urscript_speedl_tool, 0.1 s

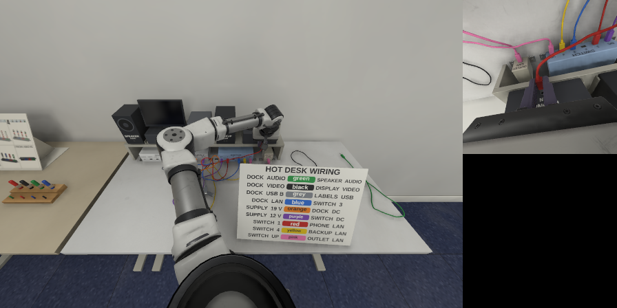R 152 496 602, 0 93 38, -100 0 0, 13. Base. Head 0 43. Camera 645, 0 68 73, 100 0 0

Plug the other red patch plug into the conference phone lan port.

speedl(in_tool([-0.027, 0.011, 0.015, 0.00, 0.00, 0.00]), a=5)
rq_move(255)
set_base([0.000, 0.000, 0.00])
set_head([0.00, 0.00])
